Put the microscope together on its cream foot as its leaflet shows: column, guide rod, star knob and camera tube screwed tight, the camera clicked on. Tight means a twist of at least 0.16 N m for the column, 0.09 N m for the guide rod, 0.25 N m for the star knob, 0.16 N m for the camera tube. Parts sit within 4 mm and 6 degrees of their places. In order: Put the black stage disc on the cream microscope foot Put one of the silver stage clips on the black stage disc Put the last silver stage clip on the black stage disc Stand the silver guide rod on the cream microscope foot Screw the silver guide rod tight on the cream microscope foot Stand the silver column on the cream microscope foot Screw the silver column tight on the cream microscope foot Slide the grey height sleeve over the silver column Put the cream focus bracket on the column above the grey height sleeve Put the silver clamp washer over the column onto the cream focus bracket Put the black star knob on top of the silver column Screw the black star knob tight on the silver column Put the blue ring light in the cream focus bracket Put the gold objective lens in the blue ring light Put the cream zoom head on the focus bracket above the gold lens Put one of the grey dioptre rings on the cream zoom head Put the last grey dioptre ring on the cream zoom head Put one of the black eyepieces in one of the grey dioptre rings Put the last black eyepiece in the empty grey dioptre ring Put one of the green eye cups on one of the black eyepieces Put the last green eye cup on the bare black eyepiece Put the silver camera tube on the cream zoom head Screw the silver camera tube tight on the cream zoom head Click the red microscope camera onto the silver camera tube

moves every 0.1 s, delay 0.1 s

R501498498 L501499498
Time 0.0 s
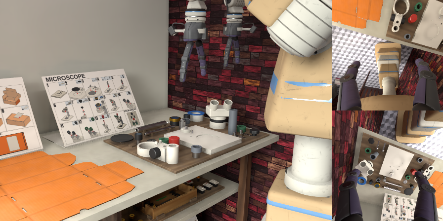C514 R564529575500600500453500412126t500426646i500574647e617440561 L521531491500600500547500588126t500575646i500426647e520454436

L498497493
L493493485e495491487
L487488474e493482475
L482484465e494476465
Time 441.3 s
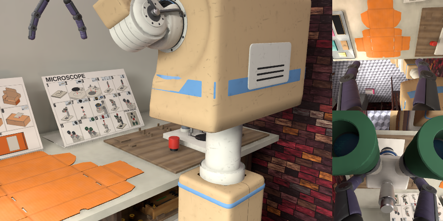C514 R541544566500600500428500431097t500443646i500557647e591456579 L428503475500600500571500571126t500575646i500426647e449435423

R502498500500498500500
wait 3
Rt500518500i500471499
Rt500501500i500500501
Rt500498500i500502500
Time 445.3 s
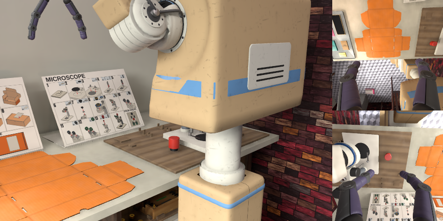C514 R507549541501600500428501430058t500460646i500535647e550454565 L428503475500600500571500571126t500575646i500426647e449435423

R484545490t500501500
R494545497
R506546504500501502500e488530507
R515543511
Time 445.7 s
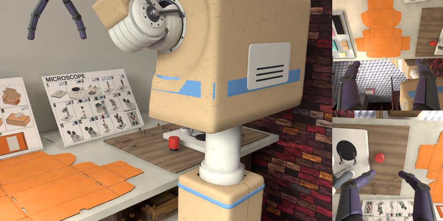C514 R500567536501600500428501431055t500463646i500535647e537467563 L428504475500600500571500571126t500575646i500426647e449436423

R520539514500501501500
R521535514
R516528509
R509521505
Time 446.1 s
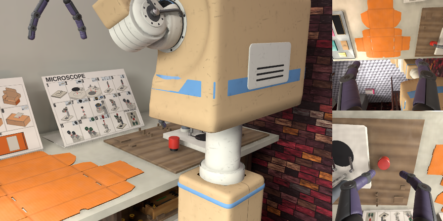C514 R506584541501600500427500432056t500463646i500536647e537478568 L428503475500600500571500571126t500575646i500426647e449435423

R504511502
R502503500
hold
hold
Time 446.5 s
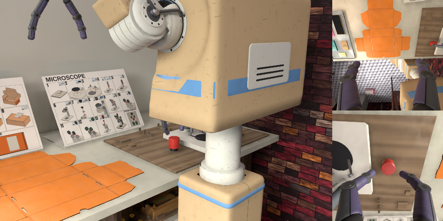C514 R508590543500600500427500432056t500463646i500536647e537482570 L428503475500600500571500571126t500575646i500426647e449435423

hold
hold
R501498500
R501498501
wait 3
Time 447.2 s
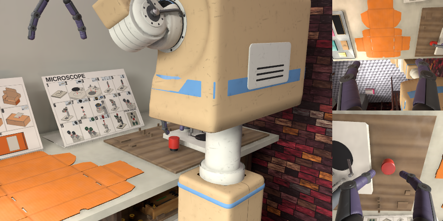C514 R508590543500600500427500432056t500463646i500536647e537482570 L428503475500600500571500571126t500575646i500426647e449435423

R501505499
R500512499
R500518499
R501518499501500501500e498522502
R501517499e500522504
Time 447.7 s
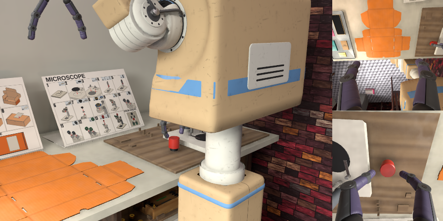C514 R508594543500600500427500432056t500463646i500536647e536486570 L428503475500600500571500571126t500575646i500426647e449435423

R501513500e501520503
R501507500
hold
hold
